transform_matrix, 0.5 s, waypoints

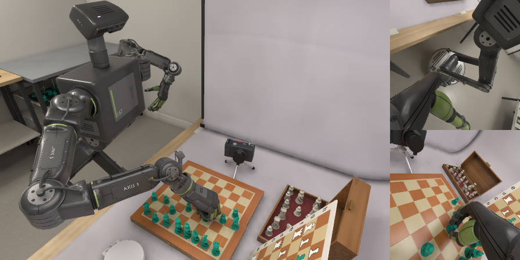R 507 -232 797, 1 0 -100, 97 26 1, 11, tips 15 33 125, 24 59 125, 7 58 126, -10 40 66, -21 39 60. L -15 346 856, -85 -20 -48, -49 63 60, 96, tips 15 12 123, 21 -106 124, 4 -106 125, -13 -107 122, -28 -104 102. Base. Camera 659 -722 1453, -30 78 -55, 94 34 -1
right matrix: -0.255 0.967 0.012 0.507 0.967 0.255 0.001 -0.232 -0.002 0.012 -1.000 0.797; gripper: 0.011; thumb: 0.015 0.033 0.125; index: 0.024 0.059 0.125; middle: 0.007 0.058 0.126; ring: -0.010 0.040 0.066; little: -0.021 0.039 0.060
left matrix: -0.181 -0.490 -0.853 -0.015 -0.748 0.632 -0.204 0.346 0.639 0.601 -0.481 0.856; gripper: 0.096; thumb: 0.015 0.012 0.123; index: 0.021 -0.106 0.124; middle: 0.004 -0.106 0.125; ring: -0.013 -0.107 0.122; little: -0.028 -0.104 0.102
base: 0.000 0.000 0.000

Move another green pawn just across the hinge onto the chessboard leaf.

right matrix: -0.255 0.967 0.012 0.508 0.967 0.255 0.001 -0.231 -0.002 0.012 -1.000 0.806; gripper: 0.000; thumb: 0.015 0.041 0.123; index: 0.023 0.056 0.124; middle: 0.006 0.056 0.124; ring: -0.010 0.040 0.061; little: -0.020 0.039 0.056
left matrix: -0.181 -0.490 -0.853 -0.015 -0.748 0.632 -0.204 0.346 0.639 0.600 -0.481 0.856
